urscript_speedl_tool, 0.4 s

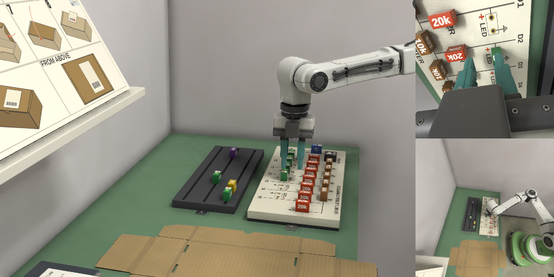R 210 480 1308, 0 100 0, -97 0 26, 29. Base. Camera 530, 0 30 95, 100 0 0

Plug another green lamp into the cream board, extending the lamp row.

speedl(in_tool([0.047, 0.258, 0.001, 0.00, 0.00, 0.00]), a=5)
rq_move(177)
set_base([0.000, 0.000, 0.000])
